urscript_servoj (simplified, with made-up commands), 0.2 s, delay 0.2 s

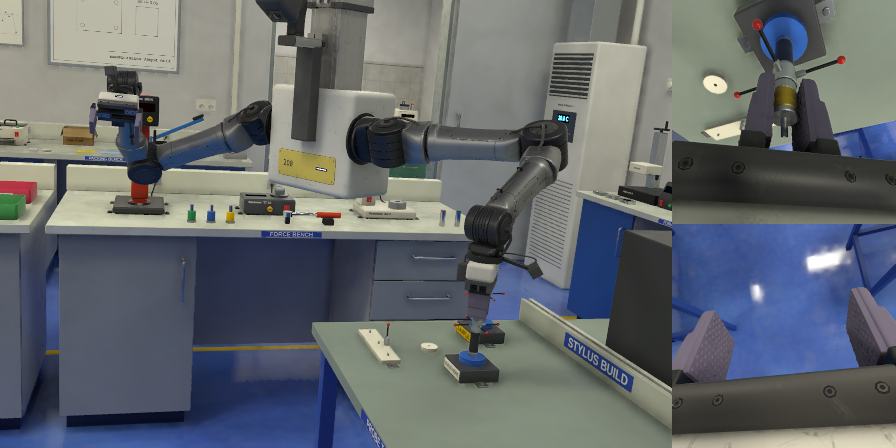R joints 47 49 -13 120 -96 82 -4, 505 -256 1204, 52 64 -57, 79 -61 4, 94. L joints 69 110 -94 108 90 -65 -70, 239 640 936, 0 0 -100, 92 39 0, 18. Torso joints 356. Base. Camera 1478 1315 1384, -74 -64 -21, -66 75 8
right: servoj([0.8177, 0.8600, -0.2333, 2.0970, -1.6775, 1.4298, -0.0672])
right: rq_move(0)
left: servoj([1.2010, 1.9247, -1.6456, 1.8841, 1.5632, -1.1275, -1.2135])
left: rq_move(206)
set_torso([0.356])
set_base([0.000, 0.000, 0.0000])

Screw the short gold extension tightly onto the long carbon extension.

right: servoj([0.8076, 0.8607, -0.2319, 2.1005, -1.6808, 1.4247, -0.0693])
left: servoj([1.2242, 1.9276, -1.6673, 1.8807, 1.5602, -1.1300, -1.8161])
left: rq_move(233)
set_torso([0.359])
set_base([0.000, 0.000, -0.0001])
